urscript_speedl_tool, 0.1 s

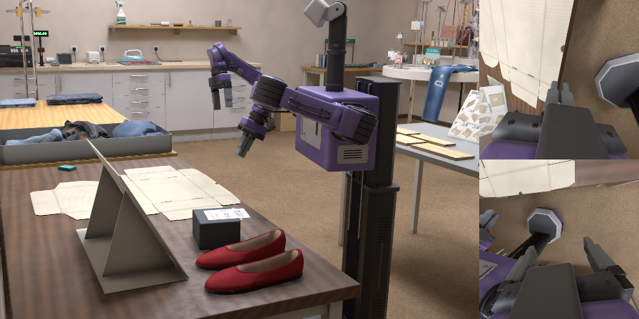R -63 324 2242, 11 97 -22, -48 24 84, 94. L 11 453 1956, -43 88 -19, 81 47 36, 9. Base. Camera 1379, 0 24 97, 100 -2 0

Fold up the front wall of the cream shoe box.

speedl(in_tool([0.241, 0.025, 0.131, 0.44, -0.05, -0.71]), a=5) # right
rq_move(0) # right
speedl(in_tool([0.001, 0.026, 0.045, 0.00, 0.00, 0.00]), a=5) # left
rq_move(255) # left
set_base([0.000, 0.000, 0.00])
